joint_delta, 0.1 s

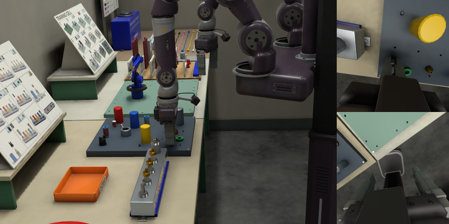R joints -20 12 27 115 0 26 20, 352 -80 155, 0 0 -100, 0 -100 0, 94. L joints 28 27 43 110 3 1 -7, 299 316 22, 0 0 -100, 41 -91 0, 11. Torso joints 801. Base. Camera -443 1526 648, 49 -80 -35, -86 -50 -6

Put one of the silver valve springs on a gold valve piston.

R500500500501500500500500 L499489489513492508509497 B500500500
